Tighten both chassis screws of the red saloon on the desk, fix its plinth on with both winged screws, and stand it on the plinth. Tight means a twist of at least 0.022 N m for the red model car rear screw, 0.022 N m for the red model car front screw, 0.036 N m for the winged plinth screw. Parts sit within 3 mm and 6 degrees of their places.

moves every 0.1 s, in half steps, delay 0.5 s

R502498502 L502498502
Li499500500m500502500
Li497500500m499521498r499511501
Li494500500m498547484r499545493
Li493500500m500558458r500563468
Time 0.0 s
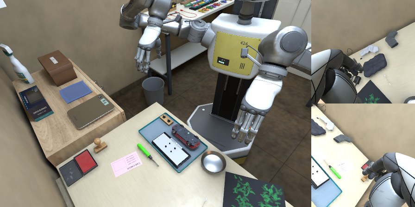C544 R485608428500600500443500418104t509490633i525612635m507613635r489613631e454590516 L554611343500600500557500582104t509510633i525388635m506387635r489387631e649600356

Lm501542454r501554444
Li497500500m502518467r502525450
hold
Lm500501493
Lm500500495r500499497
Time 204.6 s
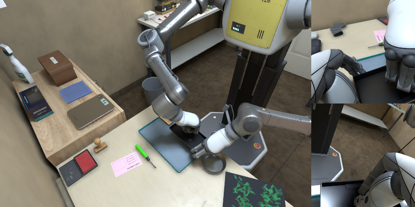C544 R520674385498600508599503490000t517541635i517563636m507547580r489543571e483601461 L533677366474589538577496563082t511498634i526400635m507400635r489453560e654639356

R503498504496618509500t500508498m500500497r500501497 Lt501468498
R502498502496612509500t500508497m500500497r500501497 Lt501468498
R502498502496588509500t500508497i501492497m500500497r500501497 Lt501468498
R502498502497548507500t500508497m500500497r500501497 Lt501468498
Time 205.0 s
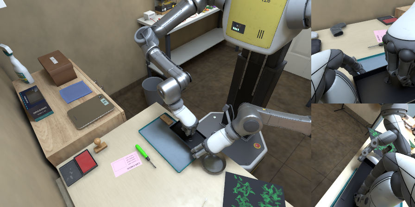C544 R520674386499600508552507415000t518544633i518559635m507547575r489543567e479611485 L533677366474589538577496563082t511498634i526400635m507400635r489453560e654639356

R502498502499518504500t500508497m500500497 Lt501468498
Rt500508497m500501497r500501499 Lt501468498
Rt500508497r500502499 Lt501468498
Rt500508498 Lt501468498
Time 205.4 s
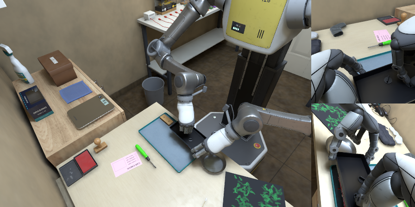C544 R520674386500600506479506402000t518544633i518559635m507547572r489544563e495632490 L533677366474589538577496563082t511498634i526400635m507400635r489453560e654639356

Rt500508498 Lt501468498
R500496502t500505498i501495498 Lt501468498
R500492502t500501500i500499500r500499500 Lt501468498
R500488500500492500500t500499500i500501500 Lt501468498
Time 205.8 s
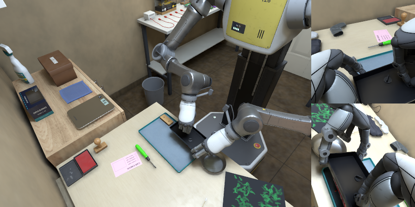C544 R520674386499600506471505404000t518544633i518559635m507548568r489546561e497634490 L533677366474589538578496563082t511498634i526400635m507400635r489453560e654639356

R502484500500476498500 Lt501468498
R502486500501454496500t500499499 Lt501468498
R500492502501424494500t499496500i499504500m500500502r500499503 Lt501468498
R500498502501402494500t499491501i499508501m500497505r500499506 Lt501468498
R498498500501394492500i499508501m500500506r500499506 Lt501468498
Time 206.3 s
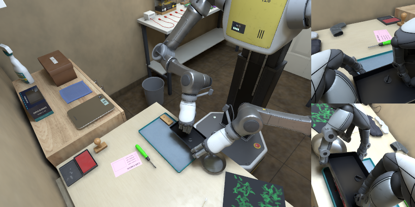C544 R520674386498600506472505404000t517543634i518560635m507549568r489546560e496634489 L533677366474589538577496563082t511498634i526400635m507400635r489453560e654639356

R500496500502392489500t499494501m500498506r500499506 Lt501468498
R498496500502394489500m500500507r500499505e464400425 Lt501468498
R500496500502394491500r500499504 Lt501468498
R504496499502392489500t500499500m500500502 Lt501468498
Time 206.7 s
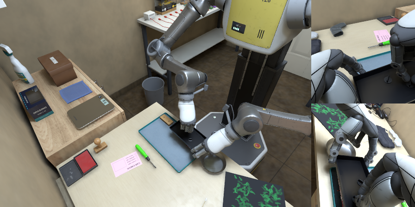C544 R520672386498600506513507401000t517541633i517561635m507548569r489545562e485621489 L533677366474589538577496563082t511498634i526400635m507400635r489453560e654639356

R504494499502390489500m499501502 Lt501468498
R504496501502392489500r500500501 Lt501468498
R504498501502392491500 Lt501468498
R505502503503392493500 Lt501468498
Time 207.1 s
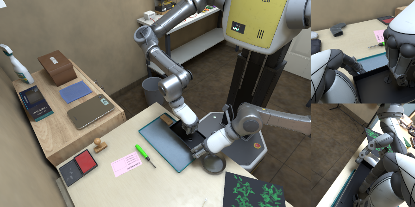C544 R520673386498600507578506437007t516534635i517568636m507546578r489544569e476601476 L533677366474589538577496563082t511498634i526400635m507400635r489453560e654639356

R505504503503398495500 Lt501468498
R503506504503414495500 Lt501468498
R501506504504436497500e547492445 Lt501468498
R501504504502466500500 Lt501468498
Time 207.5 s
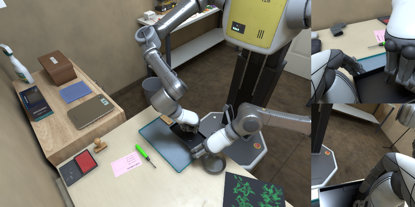C544 R520672385500600506600500509008t516533635i517568636m506547580r489544571e485598456 L533677366474589538577496563082t511498634i526400635m507400635r489453560e654639356

Lt501468498
Lt501468498
Lt501468498
Lt501468498
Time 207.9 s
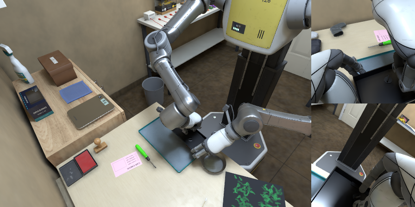C544 R521673385500600506576496564008t516533635i517568636m506547580r489544571e494597444 L533677366474589538577496563082t511498634i526400635m507400635r489453560e654639356

Lt501468498
R501500504500506500500t501504500i500497500 Lt501468498
R499500504500524502500t501506500i500495500 Lt501468498
R499502504499552504500i500495500 Lt501468498
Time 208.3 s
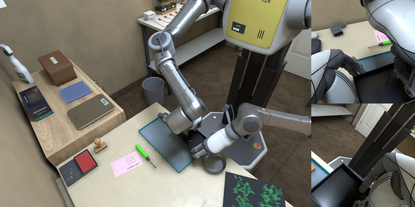C544 R521674385499600507566495575008t516533635i517568636m506547580r489544571e496596440 L533677366474589538577496563082t511498634i526400635m507400635r489453560e654639356

R498500502497586507500t501505500i501494500e451512564 Lt501468498
R498500502497610507500t501505500i501494500 Lt501468498
R496500503497620507500t501505500i500500499e434514606 Lt501468498
R497500505497620507500t500503499i500496499 Lt501468498
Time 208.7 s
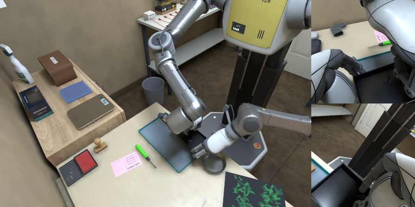C544 R521674385499600508569495573006t516535635i517567636m506547580r489544571e495597441 L533677366474589538577496563082t511498634i526400635m507400635r489453560e654639356

R499498504497618507500t501506497i501492497m500500498r500500498 Lt501468498
R501498504495618507500t501509496i502487496m500500496r500500497 Lt501468498
R501498504495614507500t500510496r500500497 Lt501468498
R503498506495612507500t500509497m501500497r500500497e510572590 Lt501468498
